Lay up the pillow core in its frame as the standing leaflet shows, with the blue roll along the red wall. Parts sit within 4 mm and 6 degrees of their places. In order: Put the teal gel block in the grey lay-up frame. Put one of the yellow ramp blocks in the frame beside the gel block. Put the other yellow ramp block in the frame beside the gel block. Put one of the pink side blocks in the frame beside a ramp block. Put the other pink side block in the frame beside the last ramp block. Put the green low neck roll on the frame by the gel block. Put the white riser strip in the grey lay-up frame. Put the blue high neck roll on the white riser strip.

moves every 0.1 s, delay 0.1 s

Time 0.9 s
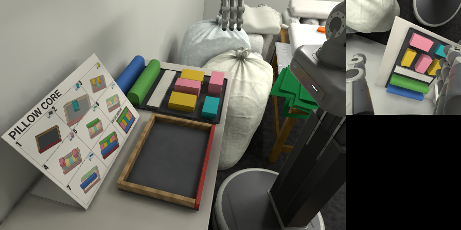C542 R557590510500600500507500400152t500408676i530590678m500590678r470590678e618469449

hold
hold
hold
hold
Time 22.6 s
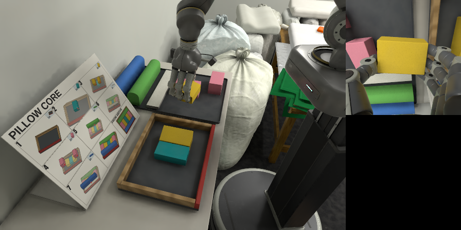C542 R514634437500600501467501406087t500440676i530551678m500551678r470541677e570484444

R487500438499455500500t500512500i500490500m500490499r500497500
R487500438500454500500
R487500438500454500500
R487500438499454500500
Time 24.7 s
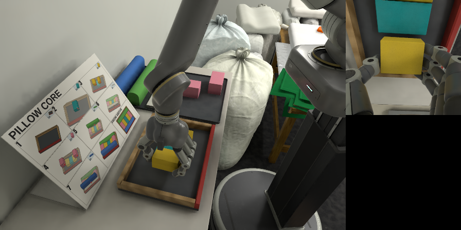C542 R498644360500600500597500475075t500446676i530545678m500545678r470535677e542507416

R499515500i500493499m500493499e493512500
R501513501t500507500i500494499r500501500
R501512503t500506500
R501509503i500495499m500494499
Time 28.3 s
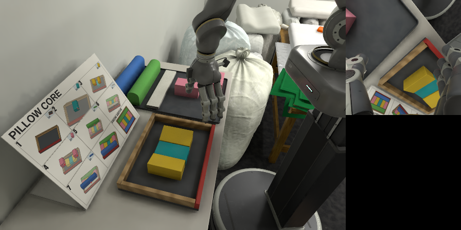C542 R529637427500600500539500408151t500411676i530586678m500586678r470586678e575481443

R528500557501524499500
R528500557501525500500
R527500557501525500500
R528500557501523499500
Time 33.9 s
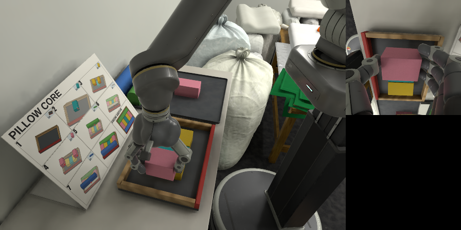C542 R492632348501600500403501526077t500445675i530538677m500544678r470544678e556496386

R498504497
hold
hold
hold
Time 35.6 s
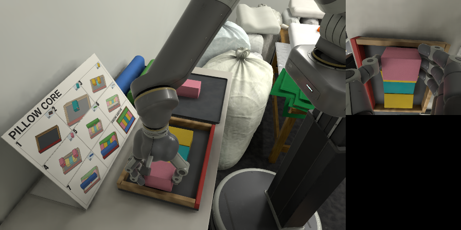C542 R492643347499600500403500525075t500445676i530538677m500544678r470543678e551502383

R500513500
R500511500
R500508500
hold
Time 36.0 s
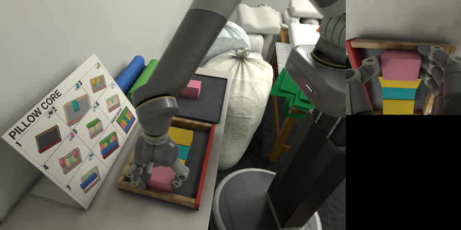C542 R492648347499600500403500525075t500445676i530538677m500544678r470543678e549506383

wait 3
Rt500504500m500497500r500497500
Rt500501500m500499500r500499500
Rt500498500i500502500m500502500r500502500
Rt500497500i500503500m500503500r500503500
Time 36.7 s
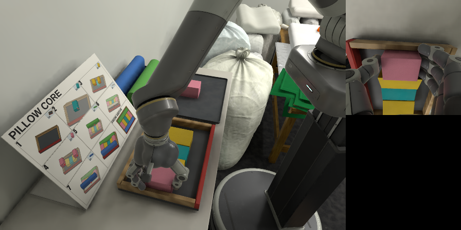C542 R492649347499600500403499525078t500444676i530538677m500545678r470544678e548506383

Rt500496500i500505500m500504500r500504500
Rt500493500i500513500m500511500r500512500
Rt500483500i500524501m500518500r500519500
R500498500t500480500i500526501m500523500r500524500
R500488500t500474500i500531500m500521500r500526499
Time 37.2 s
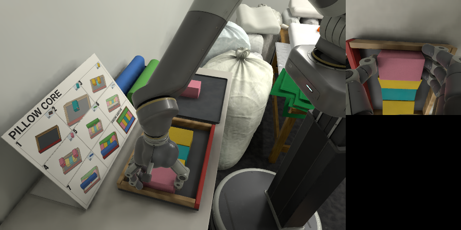C542 R492649347499600500403499525095t500437676i530550678m500555678r470555679e548506383

R501478503t500479500i500526499m500519500r500523499
R503472513t500489500i500518499
R506473527m500511500
R509481543i500503500
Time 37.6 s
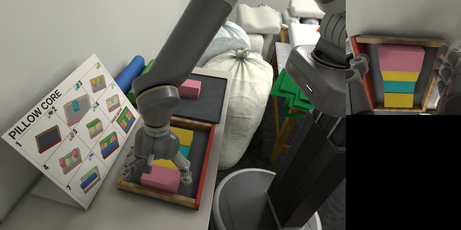C542 R492641350499600500403499525145t500411676i530583678m500580678r470584678e552500385

R512491554
R513497559m500501500
R513499559
R513500559501500499500
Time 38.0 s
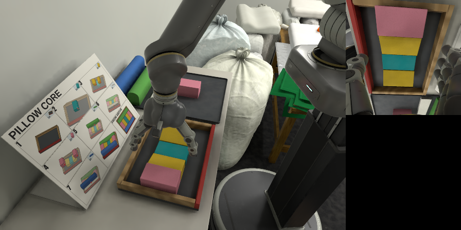C542 R497635372499600499403499525151t500412676i530586678m500586678r470586678e557491398

R513500560
R513500560
R513499559
R513500559
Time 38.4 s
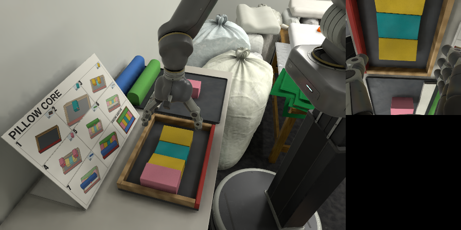C542 R503635399499600500403499525151t500412676i530586678m500586678r470586678e560486412

R513500559
R513500560
R513500560
R513500559500501499500e509500534
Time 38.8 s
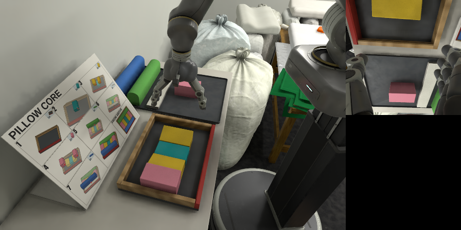C542 R509635426499600500403499525151t500412676i530586678m500586678r470586678e564484425

R513499559
R513500560
R513501559
R512504556
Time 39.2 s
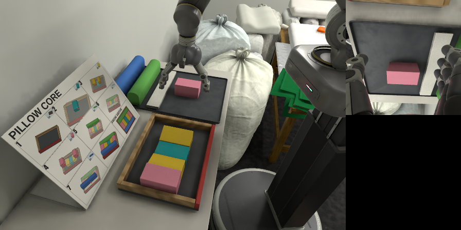C542 R514635452500600500403500525151t500412676i530586678m500586678r470586678e568484440

R511506551
R509509538
R506512524
R502509510
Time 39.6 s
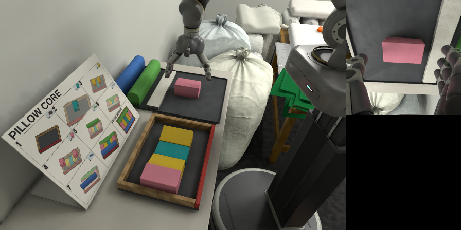C542 R519638474500600499403500525151t500412676i530586678m500586678r470586678e571487452

R500504502
R500501500
hold
hold
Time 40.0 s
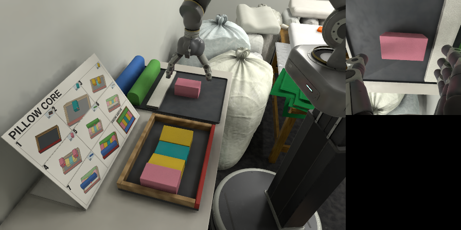C542 R520640477500600500403500526151t500412676i530586678m500586678r470586678e570489454

hold
hold
R500507499t500508500i500491500m500492500r500491500
R500515499t500512500i500487500m500489500r500487500
R499518500t500511500i500488500m500489500r500488500
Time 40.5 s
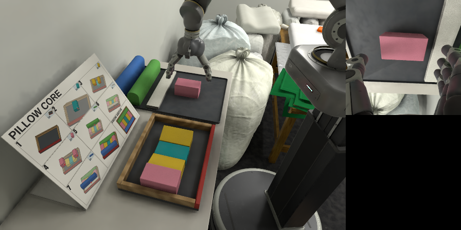C542 R520642477500600500403500526148t500413676i530585678m500585679r470584678e569490454

R499517500t500508499i500488500m500490499r500488500
R501514499t500506499i500488500m500490499r500488500
R501510500t500505499i500488500m500489499r500488500
R501505500t500506500i500488500m500488500r500488500
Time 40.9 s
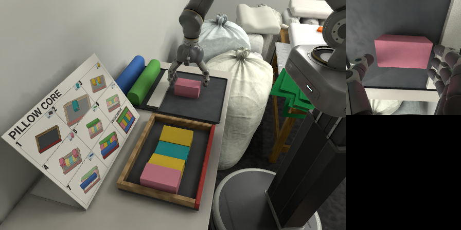C542 R520649477500600500403500525121t500425676i530568678m500570678r470568678e565495456

Rt500508500i500488500m500487500r500488500
Rt500509500i500488500m500487500r500488500
Rt500499500i500499500m500499500r500495500
Rt500504501i500499500m500499500r500501500
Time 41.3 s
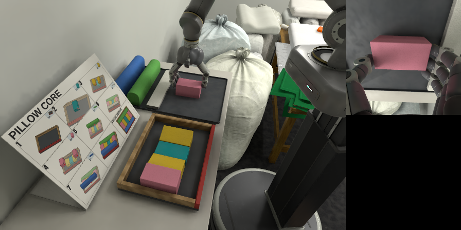C542 R520650477500600500403500526105t500429676i530557678m500558678r470554678e564495457

R500498500t500509501i500498500m500498500r500501500
R500490500t500513501i500495500m500496500r500499500
R500479500t500511501m500495500
R500468499t500514500i500488500m500488500r500492500
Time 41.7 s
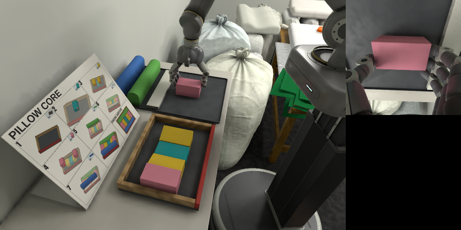C542 R520648477500600500403500525103t500432676i530557678m500558678r470553678e565494456

R499461496
R497466483t500513500i500487500m500488500
R495476469r500497500
R492486455
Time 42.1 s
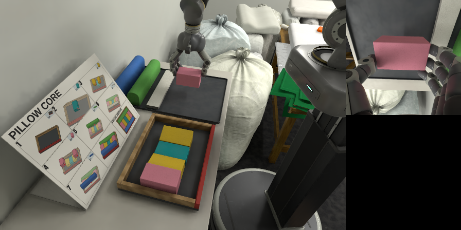C542 R519633474500600500403499526097t500435676i530555678m500555678r470546678e573485450

R490494445
R490498442
R491500442t500513500i500489499m500489499r500496499
R491501442e493499476
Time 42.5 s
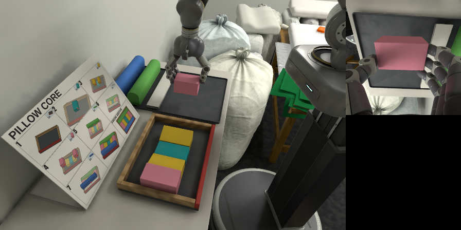C542 R515629451500600500403500526092t500438676i530552678m500553678r470545678e572480437

R490501443e492500477
R490502446e491501477
R492503450
R494506462
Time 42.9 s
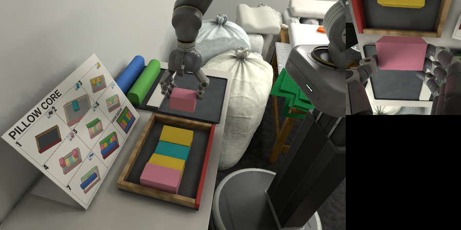C542 R511630426500600500403500526087t500440676i530549678m500550678r470541677e568480426

R496507476t500512500i500490499m500490500r500498500
R498506489
R500504498
R500502501
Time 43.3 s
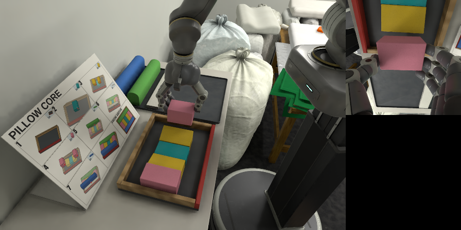C542 R509633413500600500403500526083t500442676i530547678m500548678r470540677e565482420

hold
R500500500
Rt500512499i500491499m500491499r500497500
hold
hold
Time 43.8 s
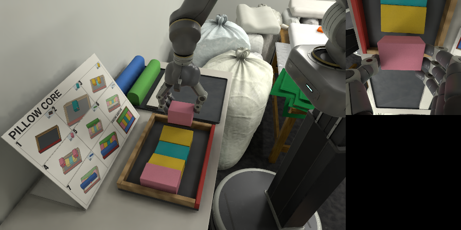C542 R509633414500600500403500526080t500443676i530546678m500547678r470539677e565482420

hold
hold
R500503500500502500500
R500507500500503500500
R500510500
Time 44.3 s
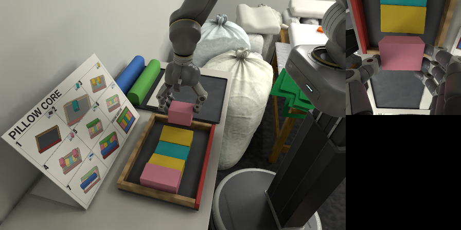C542 R510634414500600500404500527078t500445675i530545678m500546678r470537677e564483420

R500511500t500511500i500490499m500490499r500498500
R500510498
R499509496
R499508497
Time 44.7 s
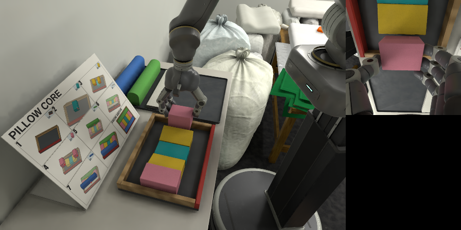C542 R509639413500600500404500528076t500446675i530544678m500545678r470536677e561485420

R500508499t500510500i500492499
R500508500t500508499m500492499
R500509500t500507500i500493500r500501501
R500512500t500506500i500494500m500493500
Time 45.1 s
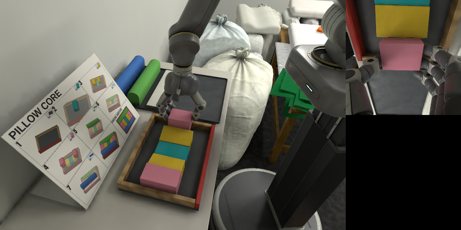C542 R509642413500600500404500528075t500446676i530543678m500544678r470535677e558488419

R500514500m500494499r500502500
R500511501t500505500i500495499
R501508501m500495499
R500504500t500506500
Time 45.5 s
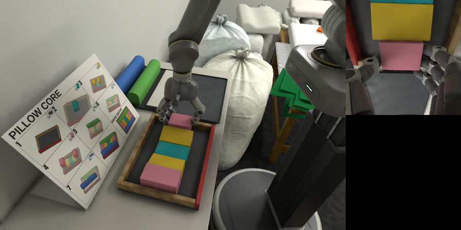C542 R509648413500600500404500528075t500445676i530543678m500544678r470537678e555491419

Rt500508499i500494499m500494499r500499500
Rt500510499i500493499m500493499r500498500
Rt500511499
Rt500508500i500495500m500494500
Rt500502500i500498500m500498500r500501500
R500499500t500499500i500501500m500501500r500502500
Rt500497500i500502500m500502500r500504500
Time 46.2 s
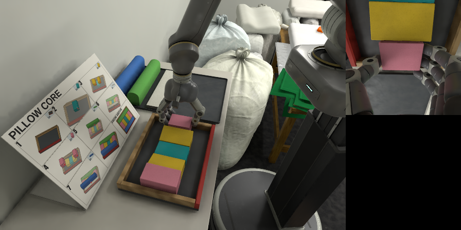C542 R509649413500600500404500528076t500445675i530543678m500544678r470536677e554492419

Rt500496500i500503500m500503500r500505500
Rt500496500i500504500m500504500r500506500
Rt500488500i500517500m500515500r500521501
Rt500484500i500523500m500522500r500528501
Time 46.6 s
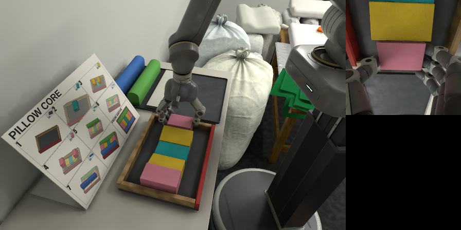C542 R509649413500600500404500528084t500441676i530547678m500548678r470541677e554492419

R500498500t500484500r500525500
R501489500t500491500
R501478501t500498500
R499469504t500502500
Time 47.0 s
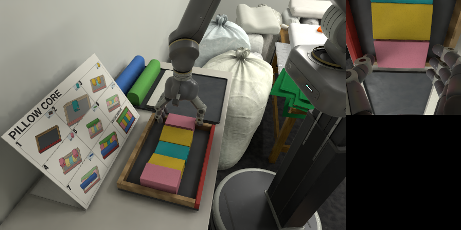C542 R509645413500600500404500528120t500426676i530569678m500568678r470568678e555490419

R497466511
R493473528501500501500
R489482544501500502500
R487491553500500502500
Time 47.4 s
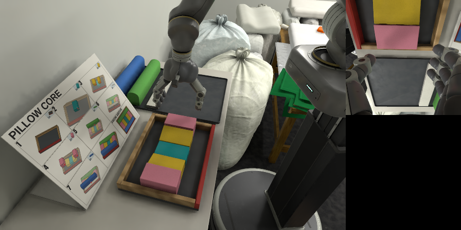C542 R507632421498600501404498528117t500428676i530569678m500569678r470569678e564483422

R485498557501500502500
R480500557501500503500
R476500555501499504500
R472500553502499504500
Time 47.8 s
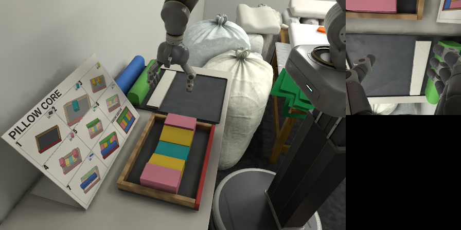C542 R499631447494600502404494528117t500428676i530569678m500569678r470569678e565485434

R469500552502500504500e492517527
R465500549501500503500
R464500547501500503500
R464501544501499504500
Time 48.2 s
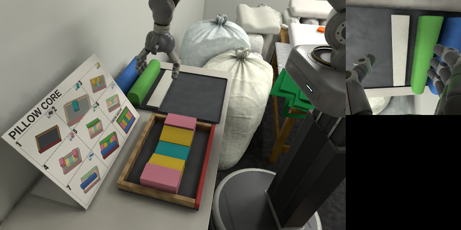C542 R484631469490599503404490527117t500428676i530569678m500569678r470569678e561493446

R468503540
R476506530501500502500
R484508520
R492506509
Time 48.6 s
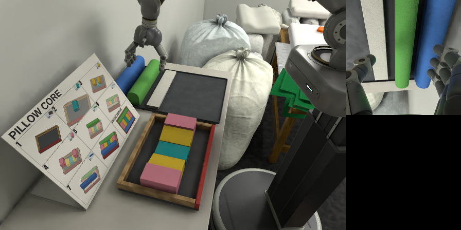C542 R471633485487599503404487526117t500428676i530569678m500569678r470569678e555504455

R498503502
hold
R500501499
hold
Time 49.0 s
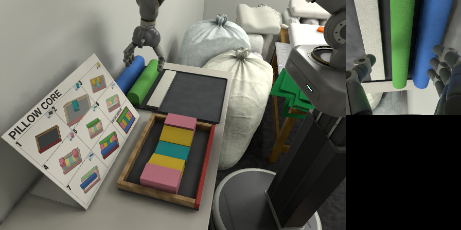C542 R470634487487599504404486526117t500428676i530569678m500569678r470569678e554507456

hold
hold
R500502500t500509500i500492500m500492500r500491500
R500505500t500513500i500489500m500488500r500487500
R500508500i500489500m500488500r500487500
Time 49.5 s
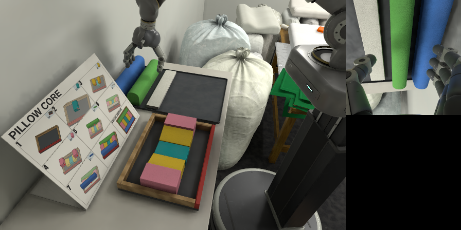C542 R470635487487599504404486526111t500432676i530566678m500566678r470565678e554507456

R500510500i500489500m500488500r500487500
R500513499t500504500i500489500m500488500r500487500
R499517499t500504500i500488500m500488500r500488500
R499520500t500507500i500488500m500488500r500488500
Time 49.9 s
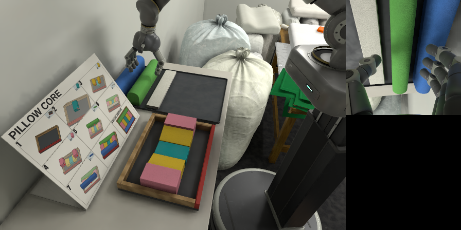C542 R470640486487599504404486526087t500440676i530552678m500551678r470549678e552510457

R500520500t500509500i500488500m500488500r500488500
R500517500t500510500i500488500m500488500r500488500
R500513500t500512500i500488500m500488500r500488500
R500507500t500512500i500487500m500488500r500488500
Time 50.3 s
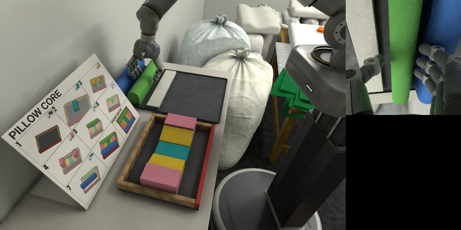C542 R470649486487599504404486526064t500449676i530538678m500537678r470535678e549515458

Rt500512500i500487500m500488500r500501500
R500499500t500503500i500494500m500495500r500504500
Ri500499499m500499499r500498499
Rt500505499i500498499m500498499r500494500
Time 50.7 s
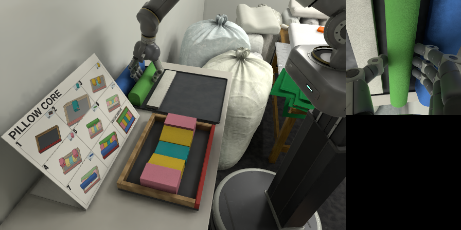C542 R470650486486599504404486526050t500456676i530529679m500529679r470533678e549516458

R500498500t500509498i500497498m500496498r500492499
R500488500t500510498i500496499
R500475500t500510498i500495499m500494499r500495499
R501461500
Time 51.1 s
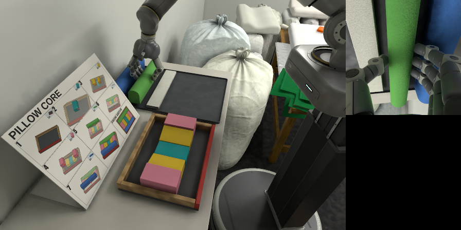C542 R470646486486599504404486526047t500458676i530529678m500528678r470528678e549514458

R503453498i500495499r500495499
R512457491i500495499m500495499r500495499
R524469483
R535483471
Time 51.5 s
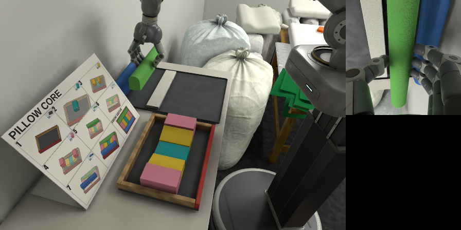C542 R474628484486599504405485526044t500459675i530527678m500527678r470527678e556502454

R539493460t500509499m500495499r500495499
R530498449
R517500442
R504501438i500495499m500495499r500495499e500490473
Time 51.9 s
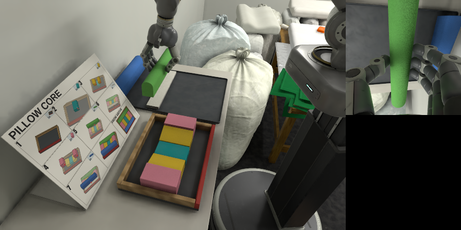C542 R488625465486599504405485526042t500461675i530526678m500526678r470526678e565488445

R497501437e496495473
R494500437e493497469
R492499437
R492500437
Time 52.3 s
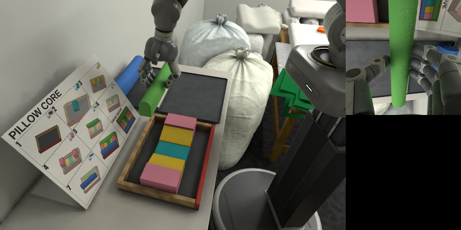C542 R487625436486599504405486526040t500461675i530525678m500525678r470524677e564485431

R492501437
R492500437499499500500t500508499i500496499m500495499r500495499
R492500438
R493503441
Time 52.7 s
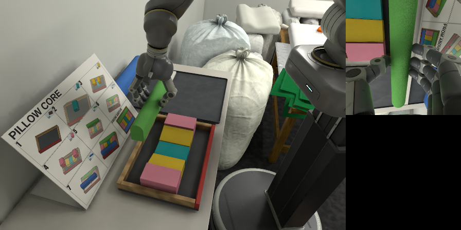C542 R483625408487599504404486525039t500462676i530524678m500524678r470524677e561485417

R493506446
R495510459
R497512475
R499509489
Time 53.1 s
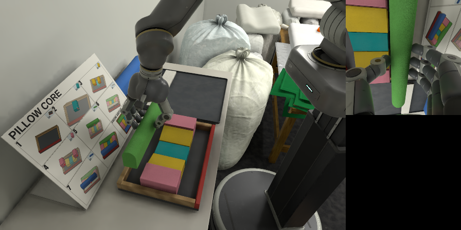C542 R481629387487599504404486525038t500462676i530524678m500524678r470523677e557489404

R500504498t500508498i500496499m500495499
hold
hold
R500500500
